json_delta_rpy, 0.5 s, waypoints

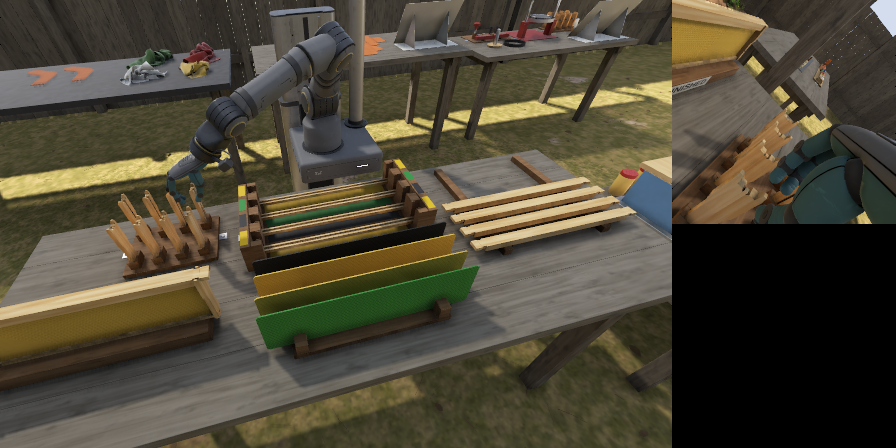R 411 -389 175, 0 -14 -99, 0 -99 14, 20, tips 13 23 105, 18 56 105, 3 56 105. Base. Camera 1040 -181 613, -71 16 -69, 24 97 -3

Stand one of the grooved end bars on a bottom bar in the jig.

{"arm": {"position": {"x": -1.1, "y": 2.2, "z": 1.4}, "rotation": {"roll": -0.1, "pitch": -0.1, "yaw": 0.0}, "thumb": {"thumb_x": -0.2, "thumb_y": -0.3, "thumb_z": 0.0}, "index": {"index_x": 0.0, "index_y": -0.2, "index_z": 0.0}, "middle": {"middle_x": -0.1, "middle_y": 0.4, "middle_z": -0.2}}, "base": {"forward": 10.2, "left": -16.4, "turn_left": 0.0}}
